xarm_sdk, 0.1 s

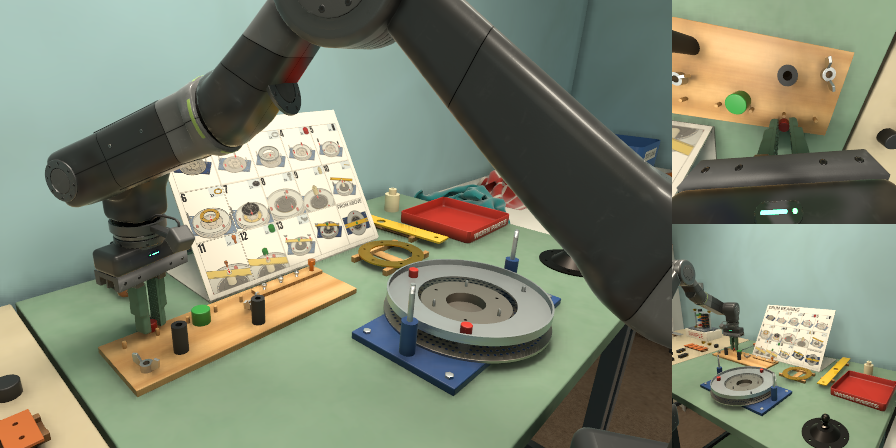R 716 -141 879, 0 0 -100, 26 97 0, 15. Base. Camera 320 348 1239, 24 -91 -34, -96 -27 2
arm.set_servo_cartesian([716.4, -141.0, 879.1, -180.0, -0.2, 165.2])
arm.set_gripper_position(114)
base.move(0.0, 0.0, 0.0)

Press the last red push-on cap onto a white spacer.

arm.set_servo_cartesian([699.8, -149.3, 909.4, -180.0, -0.2, 166.6])
arm.set_gripper_position(0)
base.move(0.1, -0.1, 0.0)
